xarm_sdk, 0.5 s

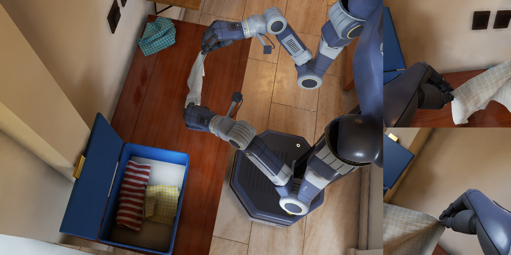R 487 -100 283, 57 29 -77, 72 26 64, 0, tips 15 46 125, 23 53 126, 3 46 125, -12 47 122, -28 49 110. L 487 72 198, 27 -58 -77, -96 -16 -22, 0, tips 14 -42 125, 21 -51 126, 3 -48 126, -13 -47 121, -28 -49 109. Base. Camera 401 558 1233, 7 -37 -93, -97 -23 2
right.set_servo_cartesian([486.7, -99.8, 283.3, 140.2, -3.6, 112.7])
right.set_gripper_position(0)
right.move_thumb(15.1, 46.3, 124.7)
right.move_index(22.8, 52.6, 126.4)
right.move_middle(2.6, 46.4, 125.4)
right.move_ring(-12.4, 47.0, 121.7)
right.move_little(-27.9, 48.6, 109.6)
left.set_servo_cartesian([487.3, 71.9, 198.3, -163.9, -37.1, -90.7])
left.set_gripper_position(0)
left.move_thumb(14.1, -41.8, 124.6)
left.move_index(21.0, -50.8, 125.8)
left.move_middle(3.3, -48.1, 126.0)
left.move_ring(-12.7, -47.2, 121.1)
left.move_little(-27.7, -48.6, 109.2)
base.move(0.0, 0.0, 0.0)

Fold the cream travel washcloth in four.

right.set_servo_cartesian([468.5, -100.7, 271.3, 146.7, -18.1, 106.5])
right.move_thumb(19.4, 78.4, 108.5)
right.move_index(18.5, 30.4, 116.3)
right.move_middle(4.6, 37.5, 120.6)
right.move_ring(-12.4, 47.8, 121.7)
right.move_little(-27.9, 49.1, 109.5)
left.set_servo_cartesian([467.6, 86.2, 221.7, -161.3, -31.0, -90.6])
left.move_thumb(19.5, -74.0, 108.5)
left.move_index(19.0, -32.4, 117.3)
left.move_middle(4.8, -38.3, 120.4)
left.move_ring(-12.6, -47.6, 121.1)
left.move_little(-27.7, -49.3, 109.2)
base.move(0.0, 0.1, 0.0)
